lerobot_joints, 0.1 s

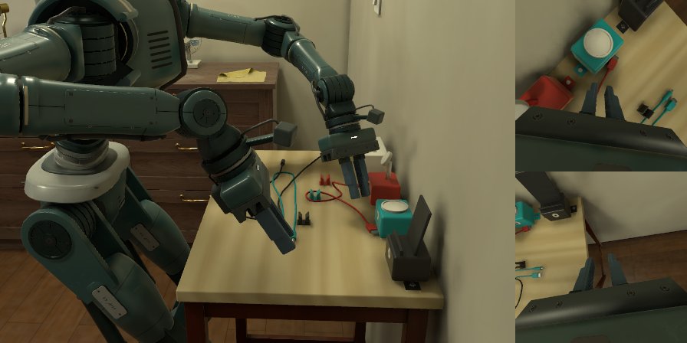R joints 87 107 -100 133 -114 52 31, 360 -410 134, 52 2 -85, 5 -100 0, 26. L joints 79 13 -99 82 -105 49 14, 511 -78 52, 23 -41 -88, -87 -49 1, 15. Torso joints 371. Base. Camera 359 -1059 496, -5 92 -38, 100 4 -2
{"right_j1.pos": 86.8, "right_j2.pos": 106.5, "right_j3.pos": -100.0, "right_j4.pos": 133.1, "right_j5.pos": -114.3, "right_j6.pos": 52.0, "right_j7.pos": 31.4, "right_grip.pos": 24, "left_j1.pos": 79.2, "left_j2.pos": 12.8, "left_j3.pos": -99.3, "left_j4.pos": 82.1, "left_j5.pos": -105.3, "left_j6.pos": 49.4, "left_j7.pos": 13.8, "left_grip.pos": 14, "t1.pos": 371.2, "forward.pos": 0.0, "left.pos": 0.0, "turn_left.pos": 0.0}

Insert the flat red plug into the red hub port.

{"right_j1.pos": 86.8, "right_j2.pos": 106.5, "right_j3.pos": -100.0, "right_j4.pos": 133.1, "right_j5.pos": -114.3, "right_j6.pos": 52.1, "right_j7.pos": 31.4, "right_grip.pos": 24, "left_j1.pos": 77.8, "left_j2.pos": 12.8, "left_j3.pos": -100.0, "left_j4.pos": 81.2, "left_j5.pos": -106.5, "left_j6.pos": 48.2, "left_j7.pos": 14.0, "left_grip.pos": 14, "t1.pos": 371.2, "forward.pos": 0.2, "left.pos": 0.0, "turn_left.pos": 0.0}
